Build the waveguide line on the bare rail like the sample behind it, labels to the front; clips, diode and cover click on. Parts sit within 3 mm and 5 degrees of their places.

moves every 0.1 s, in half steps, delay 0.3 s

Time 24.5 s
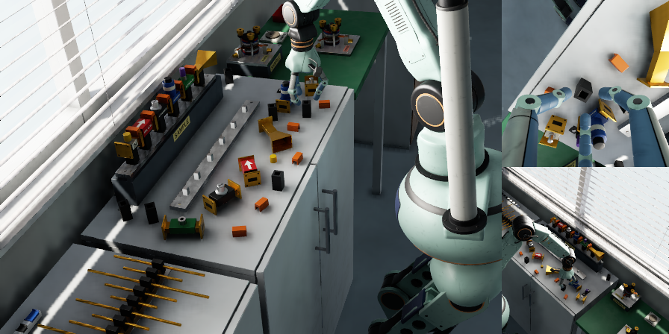C535 R518734661500600500401500513044t500470647i526515647m474515647e554613609

R500516500500502500500t500505500i495497500m504497500
Rt500505500i495497500m504497500
R500502500t500505500i495497500m504497500
Rt500501499i498499499m501500499
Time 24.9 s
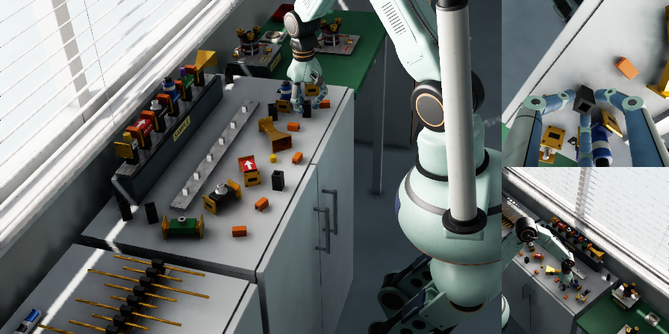C535 R519740661500600500401500513031t500476647i520511647m479512647e553615611

Rt500504498i493496497m507497497
Rt500508496i488494494m512494494
Rt500511495i486492492m515492492
Rm514492493
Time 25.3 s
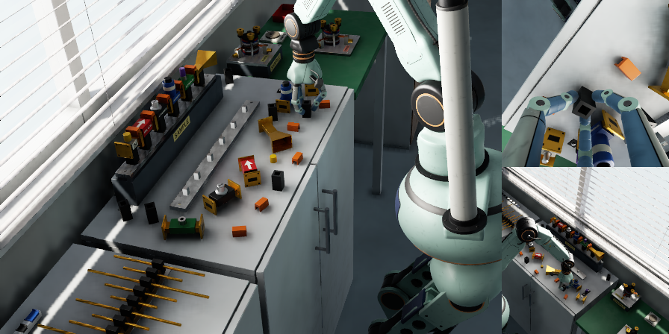C535 R519740661500600500401500514026t500479646i518510647m481511647e552615611

R500496500t500509496
R499476499i486494493m514494494
R493454496
R474446478500502500500
